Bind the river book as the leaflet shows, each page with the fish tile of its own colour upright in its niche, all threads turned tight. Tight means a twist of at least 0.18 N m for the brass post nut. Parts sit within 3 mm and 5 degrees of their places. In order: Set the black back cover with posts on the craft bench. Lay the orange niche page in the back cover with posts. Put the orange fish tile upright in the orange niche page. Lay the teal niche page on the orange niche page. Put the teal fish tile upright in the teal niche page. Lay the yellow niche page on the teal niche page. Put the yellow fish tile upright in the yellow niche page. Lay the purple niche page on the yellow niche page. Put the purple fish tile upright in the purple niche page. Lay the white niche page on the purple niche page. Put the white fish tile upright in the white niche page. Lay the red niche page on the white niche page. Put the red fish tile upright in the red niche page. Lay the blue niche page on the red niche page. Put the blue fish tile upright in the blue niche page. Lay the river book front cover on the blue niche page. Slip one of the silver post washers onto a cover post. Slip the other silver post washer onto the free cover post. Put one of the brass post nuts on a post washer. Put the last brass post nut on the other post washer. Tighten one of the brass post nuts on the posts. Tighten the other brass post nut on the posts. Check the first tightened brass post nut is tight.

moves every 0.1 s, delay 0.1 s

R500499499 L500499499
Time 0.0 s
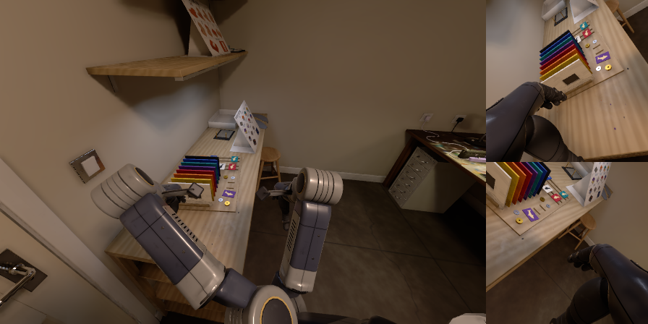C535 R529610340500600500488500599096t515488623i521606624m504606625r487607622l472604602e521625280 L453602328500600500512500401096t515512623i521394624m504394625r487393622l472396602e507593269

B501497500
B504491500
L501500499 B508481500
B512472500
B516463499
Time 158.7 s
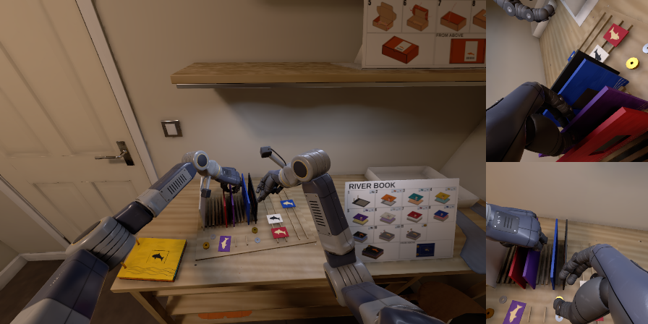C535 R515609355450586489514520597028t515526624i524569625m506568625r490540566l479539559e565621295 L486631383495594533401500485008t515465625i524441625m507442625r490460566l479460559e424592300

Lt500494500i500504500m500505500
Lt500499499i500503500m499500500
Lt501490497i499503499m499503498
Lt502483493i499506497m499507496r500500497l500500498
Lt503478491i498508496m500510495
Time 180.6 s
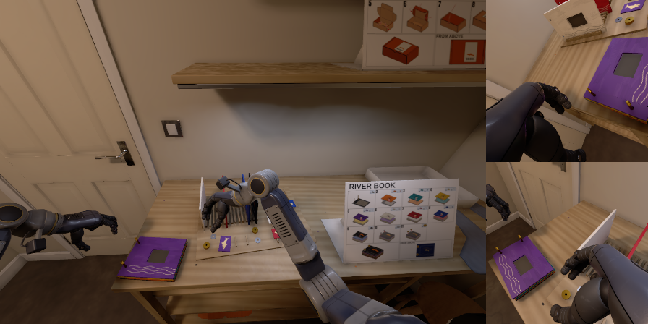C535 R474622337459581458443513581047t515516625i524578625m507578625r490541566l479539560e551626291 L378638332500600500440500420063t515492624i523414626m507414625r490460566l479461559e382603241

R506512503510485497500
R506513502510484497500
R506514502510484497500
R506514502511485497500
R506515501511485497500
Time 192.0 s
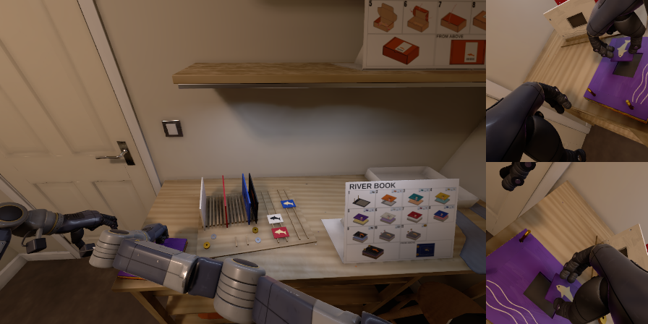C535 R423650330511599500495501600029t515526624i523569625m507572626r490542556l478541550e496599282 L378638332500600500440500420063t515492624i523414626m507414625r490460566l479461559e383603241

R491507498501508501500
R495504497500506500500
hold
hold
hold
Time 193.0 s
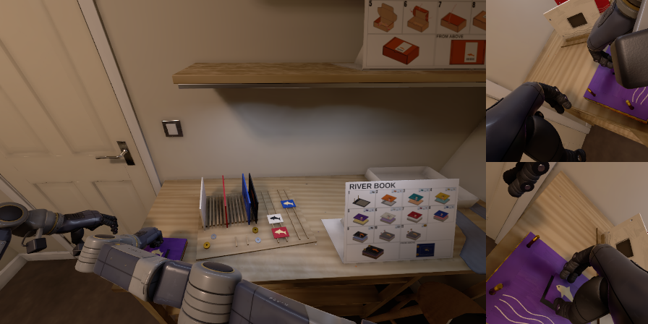C535 R420653329510599499504500600029t515526624i523569625m507572626r490542556l478541550e488590277 L378638332500600500440500420063t515492624i523414626m507414625r490460566l479461559e383603241

hold
hold
R503502499501500505500
R504505499502500510500
R506506499502500509500
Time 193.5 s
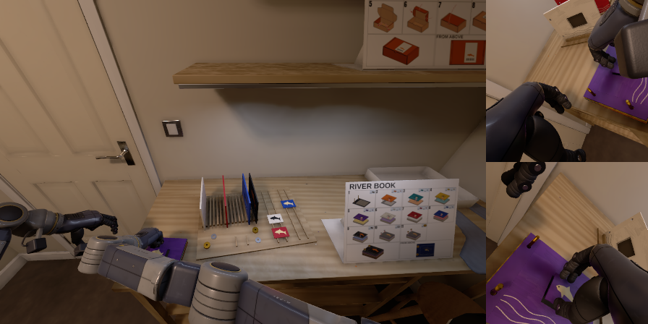C535 R420654329503600501504499600029t515526624i523569625m507572626r490542556l478541550e494599281 L378638332500600500440500420063t515492624i523414626m507414625r490460566l479461559e383603242

R504504498502500506500
R502502497
R503501496
R503501497499500499500
R502501500497500497500
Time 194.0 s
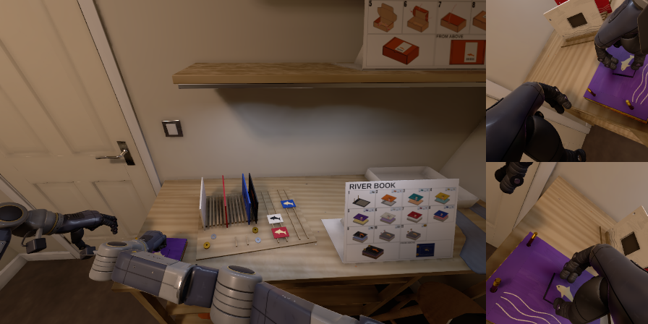C535 R421656329499600502505498600029t515526624i523569625m507572626r490542556l478541550e498604282 L378638332500600500440500420063t515492624i523414626m507414625r490460566l479461559e383603242

R500500501496500497500
R500500501497500497500r500501500
Rt501506498i500499499m499496498r500500501l500500501
Rt500500499i500502500m499499499r500498503
Rt500494500i501505500m500503499r500498505l501498505
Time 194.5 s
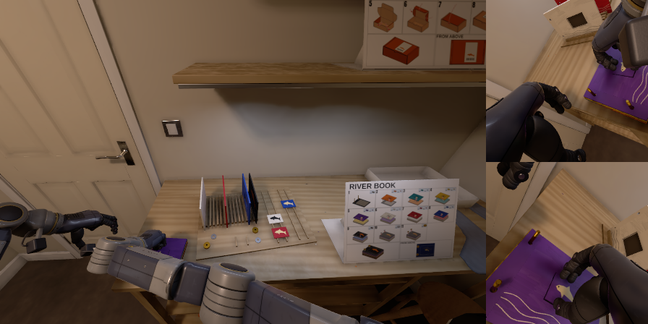C535 R420657329503600498504502600030t515526624i523570625m506572625r490542557l478541551e494599280 L378638332500600500440500420063t515492624i523414626m507414625r490460566l479461559e383603241

Rt500492501i501505501m500504500r500498508l501498508
Rr500499507
hold
R502493499t500499500i500502500
R502483499
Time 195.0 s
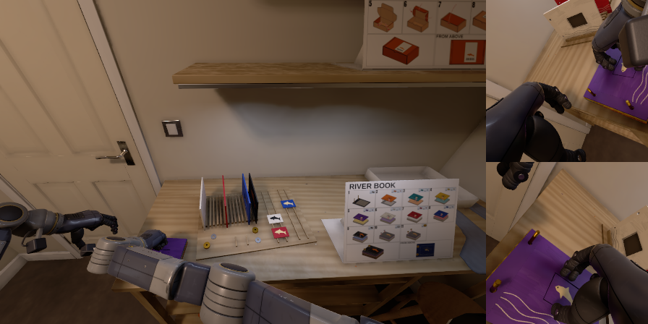C535 R420655329503600498504502600042t515518624i524575626m506575625r490540566l479539559e494599281 L378638332500600500440500420063t515492624i523414626m507414625r490460566l479461559e383603241

R501482499
hold
R502497498
hold
hold
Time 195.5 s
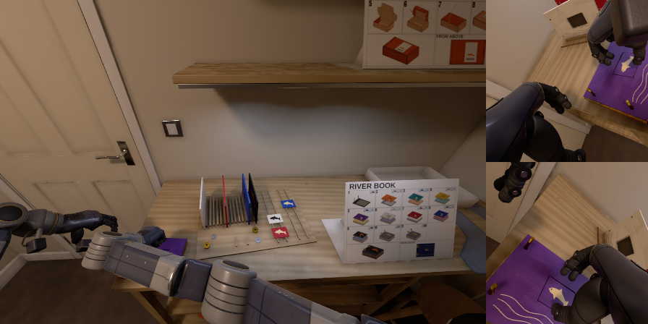C535 R421651329503600498504502600042t515518624i524576625m506575625r490540566l479539559e495599282 L378638332500600500440500420063t515492624i523414626m507414625r490460566l479461559e383603241

hold
hold
R501499499
R500499499
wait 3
R514492503500501503500t500505500i500495500m500495500 L514489506501504501500t500494500i500504500m500505500
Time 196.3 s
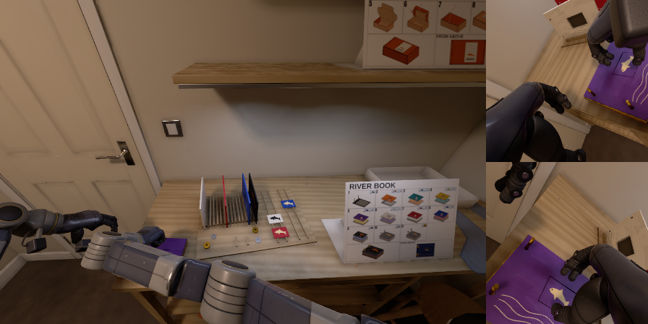C535 R420651329503600498504502600042t515518624i524576625m506575625r490540566l479539559e494598281 L378638332500600500440500420063t515492624i523414626m507414625r490460566l479461559e383603241

R527484507500503505500 L527479513503507502500t500487500i500511500m500512500
R535480509500504507500t500505500i500495500m500495500e534525519 L534474517504509503500t500487500i500512500m500512500
R538477510501504508500t500501500i500499500m500499500 L538472519504510503500t500489500i500512500m500512500e497487519
R540476510501505508500t500505499i499497499m500498499r500500499l500500499 L541470520504511502500t500491500i500513500m500513500
R540476510500505508500t500499500i500499500m501500500r500500501l500500501 L542471521505511502500t500491500i500513500m500513500
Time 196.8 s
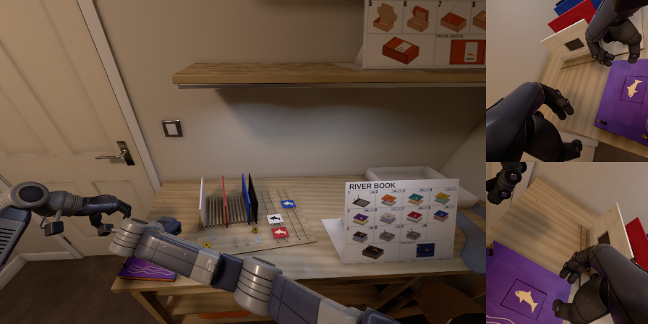C535 R437640334489599499511502599031t515524624i524570625m506570625r490540566l479539559e513612290 L396625342496600507427502432032t515477624i524430626m507430626r490460566l479461559e382598250

R540475511500505508500t500504500i500497500m500498500r500501500l501500500 L544476522505512503500t500491500i500512500m500511500
R540475511501505508500t500507499i500496500m500496500r500501498l501500498 L546484523505513503500t500490500i500506499e507490530
R541476511501505508500t500500501i499500500m499500500r500501500l501500500 L548491524506513503500t500498499i500503499m499503499e509492530
R541476511500505508500t500498500i500501500m500500501r500500501l500500501 L549496525506513503500t500501500i500501500e513495531
R540475511500505508500 L549498525506513503500t500499500m500502499e516496532
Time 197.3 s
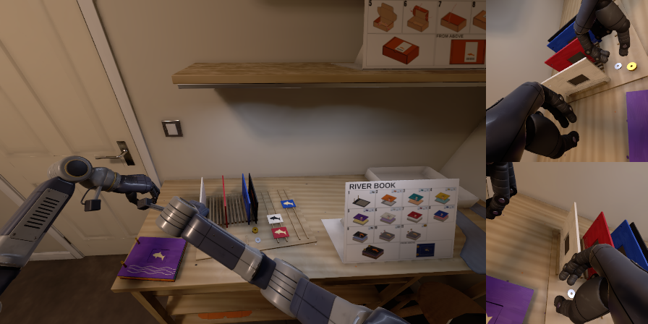C535 R458627341473596502520503598026t515527624i523568625m506569625r490541565l479539559e528620291 L421617356494598518412503452012t515468624i524441625m506441625r490460566l479461559e386593267

R539475510501505508500t500498500 L549500525506513503500t501491498i499503499m500504498r500500499l500500499e519496532
R540476510501505508500 L549501525506513503500t500499500i500501500m500500501r499500500l500500501e522495533
R540476511501505508500m500500499 L549500525506514503500t500498499i500501499m500500501r499500500l500500501e524493533
R540476511501505508500 L547505524506513503500t500495498i500503499m500502499r500500498l500500499e526495530
R540476510501504508500 L543515521505511502500t500502501i500499500m500499500r501500500l501500500e527501525
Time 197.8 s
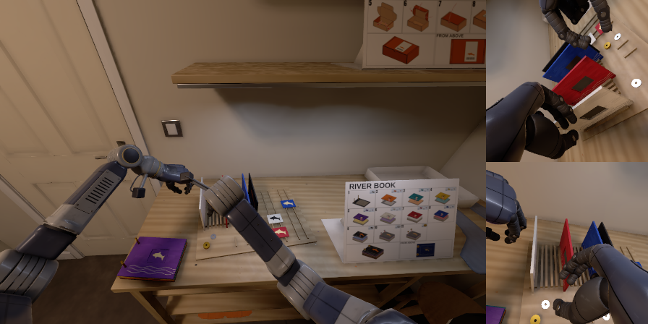C535 R479613347459591507529506596029t515525624i524569625m506568625r490541566l479539560e538623292 L447618371494595530403501476005t516464623i523444624m506443625r490460566l479461560e398590284

R533479508500504507500 L533518516504509502500t500497500i500502500m500502499r500500499l500500499
R517489504 L516511507503505501500t501492498i499504499m500504499r500499498l500499498
R504496500 Lt501487496i499506498m500506498r500500497l501500497
L499499498t499504501i501496501m500497501r500500502l500500501
Lt499508503r500500502l500500502
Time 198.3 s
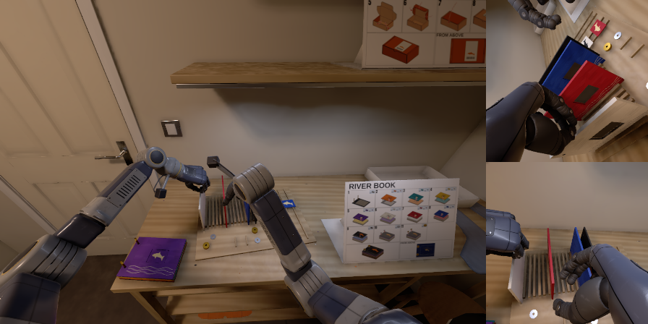C535 R487607350454588508532507595029t515525624i524569625m506568625r490541566l479539560e541623292 L455623376495594534401500484000t516457622i523446624m506447623r490460563l479461557e403591289

Lr500500502l500500502
Lr500500501l500500501
R501500500
hold
R500500499
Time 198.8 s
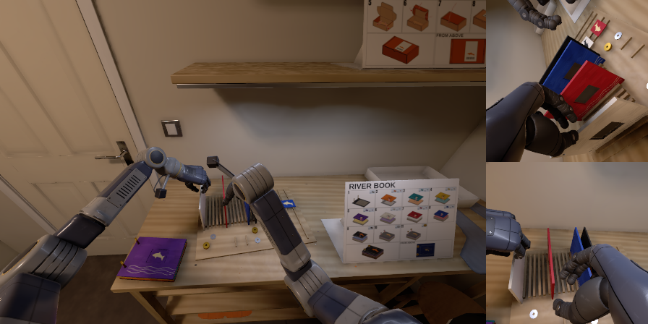C535 R487608350454588508532507595029t515525624i524569625m506568625r490541566l479539560e540623293 L455623376495594534401501484008t515465625i524441625m506442625r490460566l478461560e403591289

hold
R501500499
L501500499
L501508502
L500518505500500501500
L499519505
L498512503
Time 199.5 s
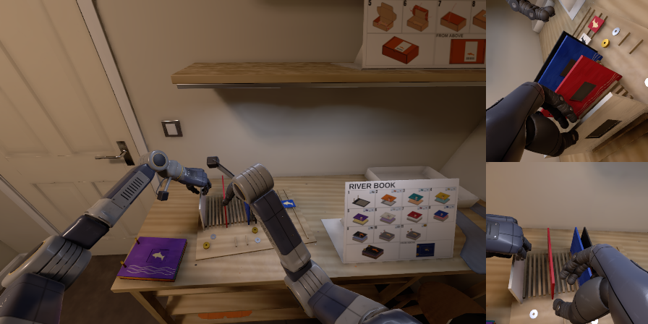C535 R487608350454588508532507595029t515525624i524569625m506568625r490541566l479539560e540623292 L455629378494594534401500484008t515465625i524441625m506442625r490460566l478461560e405594289

L499505501
hold
hold
Lt500496500i500502500m500502500
Lt500494500i500505500m500504500
Lt500494500m500504500
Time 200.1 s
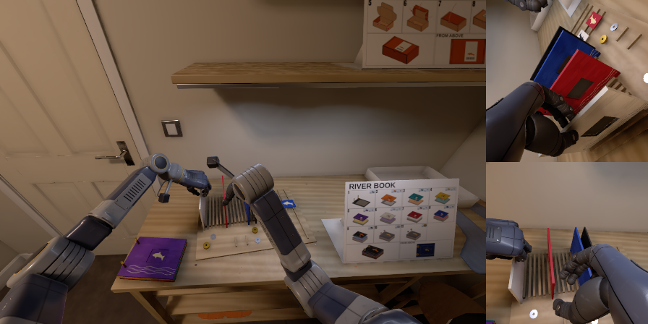C535 R487608350454588508532507595029t515525624i524569625m506568625r490541566l479539560e540623292 L455631378494594534401500484006t515464625i524442625m506443625r490460566l478461560e406594289

Lt500499500i500506500m500499500
Lt501493498i499503499m500502499
L500500499t501485494i498505497m500506497r500500497l501500498
Lt502478491i497508496m499509496
Lr500500497l501499497
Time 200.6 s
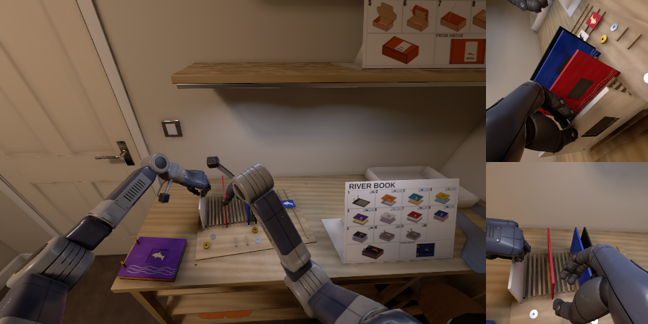C535 R487608350454588508532507595029t515525624i524569625m506568625r490541566l479539560e540623292 L455631378494594534401500484002t515461625i524444626m507444625r490460565l479461559e406594289

Li498510496m499509496r500500497l501500497
Lt502482493r500500497
Lr500500497l500500498
L501498499r500500497l500500498
R501497499501501503500 L502486498499500500500
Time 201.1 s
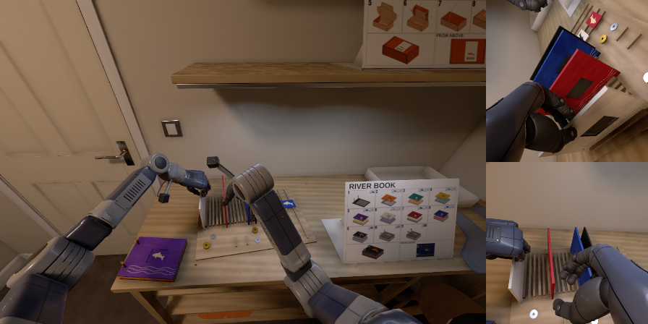C535 R487608350454588508532507595029t515525624i524569625m506568625r490541566l479539560e540623292 L455631378494594534401500484001t515460624i524445625m506445625r490460560l479461555e406594289

R501495499501503505500 L503471497498500500500r500499497l500499498
R502495498501504507500 L504462490493500499500e499476509
R502494498501504507500 L504460482487500498500e500472510
R502494498501504507500 L504465480484498497500r499499499l500499499
R501495498501504507500 L503471482483496496500
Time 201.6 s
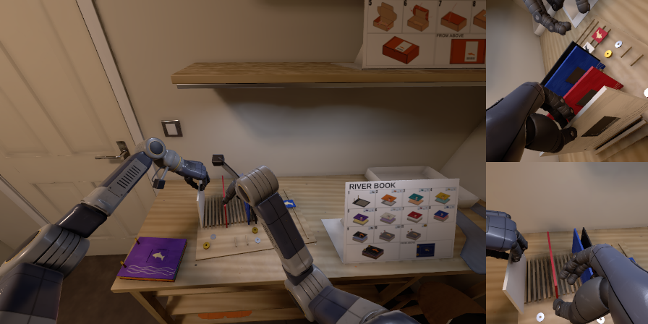C535 R487605350445583513536510593029t515525624i524569625m506568625r490541566l479539560e541625290 L456615373496598520401500484001t515460624i524445625m506444625r490459557l479460552e405583293

R501495499500504507500 L501479487483493496500
R501494499500504507500 L500487491485490496500r500499499l500499499
R502494498501504507500 L499493494486488496500
R502495498501504507500 L498496497487487497500
R501495498501504507500 L498498499489486497500
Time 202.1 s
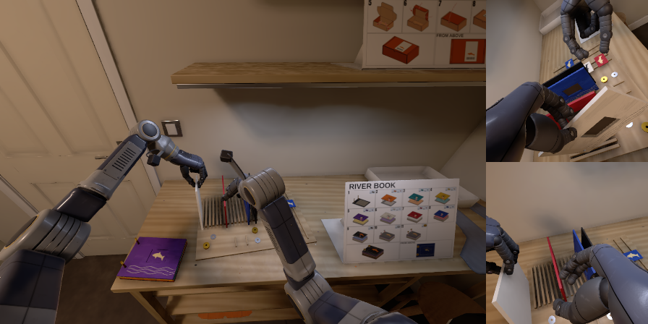C535 R487602350436575518542514590029t515525624i524569625m506568625r490541566l479539560e540627288 L456607367504600491406501466001t515460624i524445625m506444625r490458556l478458551e407579295

R501494498501504507500 L498500499489485497500
R502494498501504507500 L497502500489485497500e499498499
R501495499501504507500 L497502500490485497500
R501495499501504507500 L497501500490485497500
R501495498500503506500 L497501500489485496500
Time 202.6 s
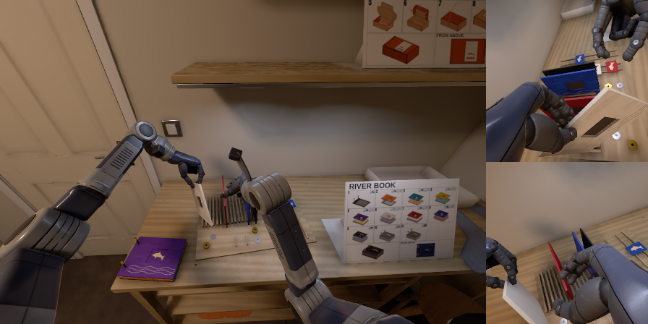C535 R487599350428565525546518587029t515525624i524569625m506568625r490541566l479539560e540628285 L455607366515595473419497441001t515460624i524445625m506444625r490458556l478458551e406579295

R501496498500502504500 L497502500489485496500
L497502499489485497500
L496502499489485497500
L497502499490485497500
L497502499490485497500
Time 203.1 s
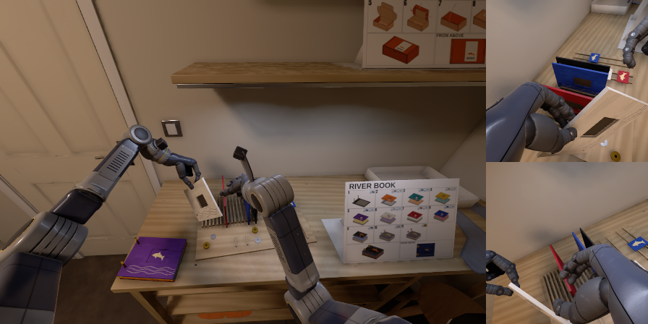C535 R487598350426562527548521585029t515525624i524569625m506568625r490541566l479539560e540629285 L453609366531587461439487422001t515460624i524445625m506445625r490458556l478458551e405581293

L497502499490486497500
L498501499493490498500
hold
hold
hold
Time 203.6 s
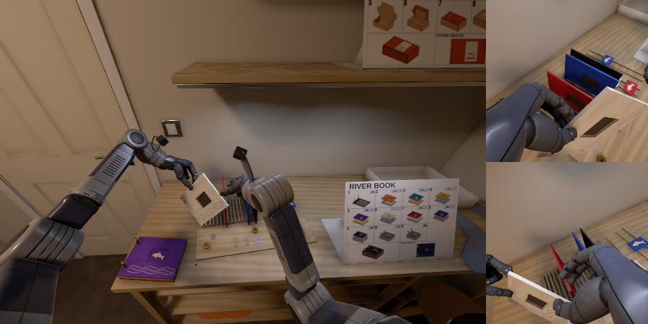C535 R487598350426562526548521585029t515525624i524569625m506568625r490541566l479539560e540629285 L452609366542580457453479415001t515460624i524445625m506445625r490458556l478458551e404582292

hold
hold
R500499498
hold
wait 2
R489510503501501502500t500502500i500498500m500499500
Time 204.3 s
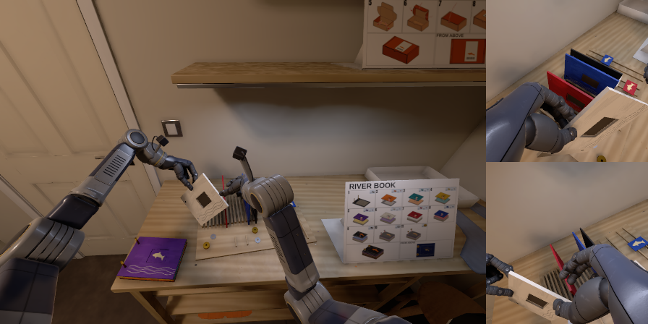C535 R487598350426562526548521585029t515525624i524569625m506568625r490541566l479539560e540629285 L452609366541580457452479415001t515460624i524445625m506445625r490458556l478458551e404582292

R478520508502502504500t501507499i500497500m500498500r500500499l500500499
R478520508t500503500r500499500l500499500
R484514505t500506499i500497500m500498500r500500499
R492507502t501514496i499493498m500493498r500500497l500500498
Rt500502500i500499500m500499500r499500500l500501500
